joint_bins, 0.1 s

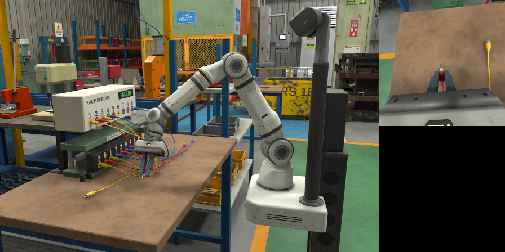R joints -22 23 106 45 45 -96, 534 309 934, 3 55 -84, 100 -5 0, 14. Torso joints 402. Base. Camera 54 1419 1381, 26 -94 -22, -96 -26 -1

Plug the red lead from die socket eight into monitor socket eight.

132 116 137 124 126 139 0 128 128 128 128
